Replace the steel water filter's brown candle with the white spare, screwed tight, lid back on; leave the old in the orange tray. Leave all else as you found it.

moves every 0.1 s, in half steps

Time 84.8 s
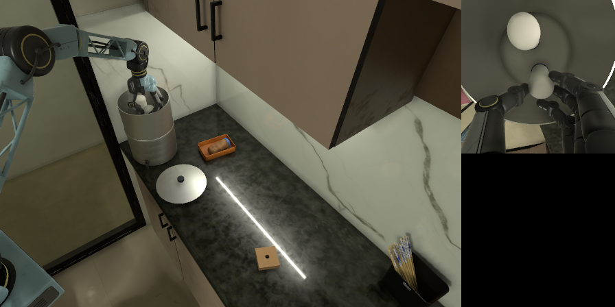C546 R412712519500600501598500519040t500472675i530528679m500536678r470508673e373594421

R501498499499590501500
R501498499497588500500
R503500500499588501500e466516511
R503498500500588500500
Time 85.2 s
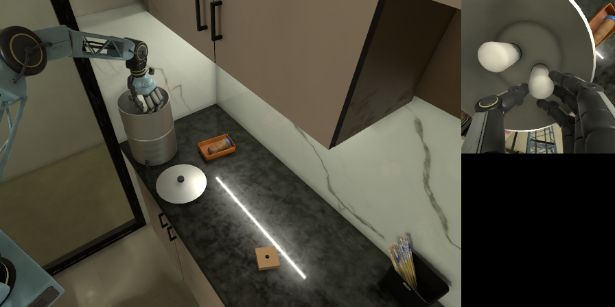C546 R411712520500600500589500454040t500472675i530528678m500536678r470508673e366596424

R503498500500588500500
R503500500499588501500
R503498500499590501500
R504498501500590500500
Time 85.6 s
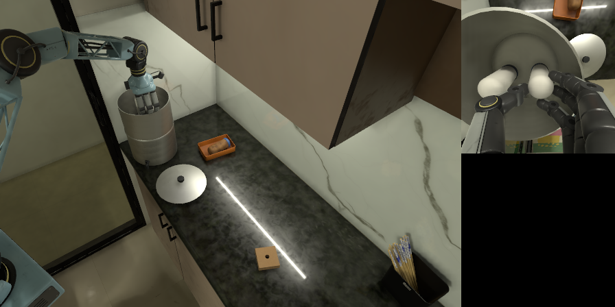C546 R410712522500600500541500409040t500472675i530528678m500536678r470508673e360601426

R506500500500588500500
R506498500501580501500
R504498499501568501500
R503498497500546500500
